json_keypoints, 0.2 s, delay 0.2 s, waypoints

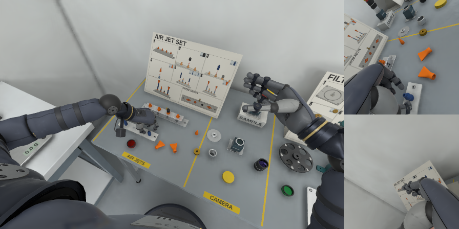R 429 -86 1225, 8 100 -3, 100 -8 -6, 96, tips 15 -12 123, 21 106 124, 4 106 125, -13 107 122, -28 104 102. L 428 212 900, 0 0 -100, -53 85 0, 16, tips 15 -25 125, 15 -68 126, 7 -43 74, -10 -40 66, -21 -39 60. Base. Head 16 54. Camera 120 20 1501, 56 16 -81, 27 -96 0
{"right": {"points": [419.7, -206.0, 1228.5, 371.7, -81.6, 1228.2, 487.1, -91.2, 1221.7], "thumb": [14.9, -12.0, 123.1], "index": [21.1, 105.6, 124.2], "middle": [3.9, 106.3, 125.3], "ring": [-12.5, 106.7, 121.6], "little": [-28.1, 104.4, 102.2]}, "left": {"points": [428.1, 212.1, 1020.5, 418.8, 226.9, 900.4, 437.8, 196.5, 900.6], "thumb": [15.2, -25.0, 124.5], "index": [14.9, -68.5, 125.7], "middle": [6.6, -43.3, 73.9], "ring": [-9.9, -40.1, 66.2], "little": [-21.1, -38.9, 59.6]}, "base": [0.0, 0.0, 0.000], "head": [0.275, 0.944]}

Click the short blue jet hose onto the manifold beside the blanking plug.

{"right": {"points": [419.8, -205.8, 1228.9, 371.8, -81.5, 1228.5, 487.2, -91.1, 1222.0]}, "left": {"points": [427.4, 212.4, 1006.1, 418.2, 227.4, 886.1, 437.3, 196.9, 886.2], "thumb": [15.7, -24.8, 123.9], "index": [15.2, -68.6, 125.4], "middle": [6.1, -43.5, 73.8], "ring": [-9.9, -40.0, 65.9], "little": [-20.9, -38.8, 59.7]}, "base": [0.9, 0.0, 0.001]}
